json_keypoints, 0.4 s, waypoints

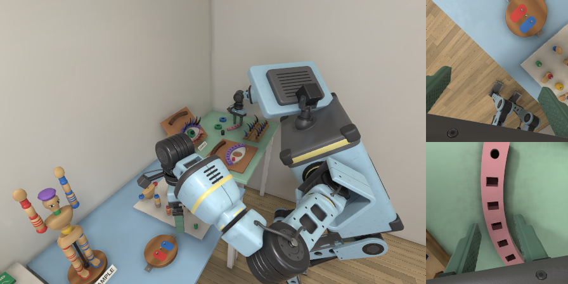R 496 -604 770, 0 -1 -100, 89 -45 0, 42. L 501 427 997, 1 0 -100, 34 -94 0, 110. Base. Camera 299 818 1492, 22 -82 -53, -97 -26 -1
{"right": {"points": [496.1, -602.9, 889.5, 468.1, -589.5, 769.5, 523.8, -617.6, 769.5]}, "left": {"points": [499.3, 426.7, 1117.4, 522.9, 365.8, 997.5, 478.8, 488.1, 997.2]}, "base": [0.0, 0.0, 0.000]}

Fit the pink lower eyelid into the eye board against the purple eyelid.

{"right": {"points": [495.9, -602.9, 881.9, 486.9, -598.9, 761.9, 504.7, -608.0, 761.9]}, "left": {"points": [498.8, 426.9, 1117.4, 522.4, 366.0, 997.6, 478.3, 488.3, 997.3]}, "base": [0.1, -0.1, 0.000]}
